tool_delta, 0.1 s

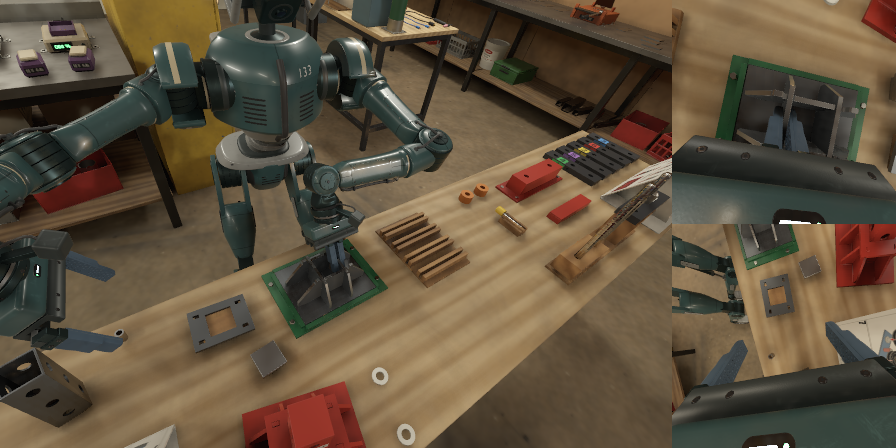R -282 440 231, 42 87 24, 48 1 -88, 110. L 66 598 441, 26 88 -40, -84 0 -54, 6. Base. Camera 651, 7 72 69, 99 -10 0

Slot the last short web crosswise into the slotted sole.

R500500500 L499500503500500500494 B500500500
